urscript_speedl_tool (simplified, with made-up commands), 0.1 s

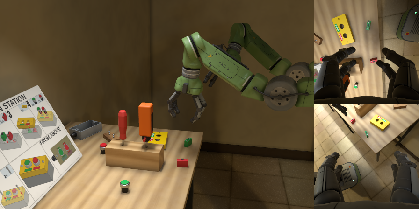R 269 367 1413, -38 77 -51, -63 18 76, 126, tips 18 -74 147, 18 74 147, -18 74 147, -18 -74 147. L 97 419 1159, -9 99 13, 91 14 -39, 62, tips 18 44 147, 18 -34 147, -18 -34 147, -18 34 147. Base. Camera 579, 0 31 95, 100 0 0

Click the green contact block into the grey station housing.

right: speedl(in_tool([-0.003, 0.004, -0.002, 0.00, 0.00, 0.00]), a=5)
right: rq_move(0)
right: set_thumb([0.000, 0.000, 0.000])
right: set_index([0.000, 0.000, 0.000])
right: set_middle([0.000, 0.000, 0.000])
right: set_ring([0.000, 0.000, 0.000])
left: speedl(in_tool([0.058, -0.076, 0.072, -0.43, -0.17, 0.54]), a=5)
left: rq_move(167)
left: set_thumb([0.000, -0.039, 0.000])
left: set_index([0.000, 0.036, 0.000])
left: set_middle([0.000, 0.036, 0.000])
left: set_ring([0.000, -0.036, 0.000])
set_base([0.000, 0.000, 0.00])
